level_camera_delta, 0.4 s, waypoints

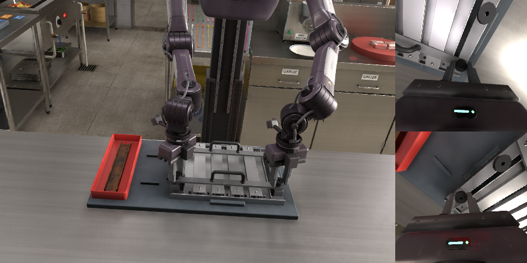R -17 674 854, 1 100 0, 61 0 80, 29. L 283 674 849, 0 100 0, 95 1 30, 29. Base. Camera 739, 3 52 85, 100 -7 0

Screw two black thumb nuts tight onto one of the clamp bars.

R500500500500501500515 L501500500500500500515 B500500500
